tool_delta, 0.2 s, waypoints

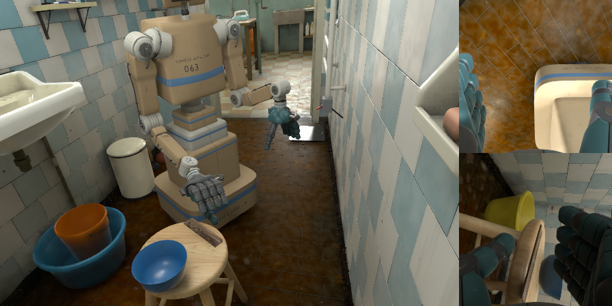R -126 676 819, 43 22 -88, 10 -98 -20, 59, tips 0 -44 180, 43 41 183, 14 41 183, -14 41 183, -43 41 183. L 196 657 1324, -2 100 2, -76 0 -65, 156, tips 0 97 180, 43 -93 183, 14 -93 183, -14 -93 183, -43 -93 183. Camera 1142, -5 47 88, 100 10 0

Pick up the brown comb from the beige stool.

R492494507499500500501t500499500i500500500m500500500r500500500l500500500 L500500500
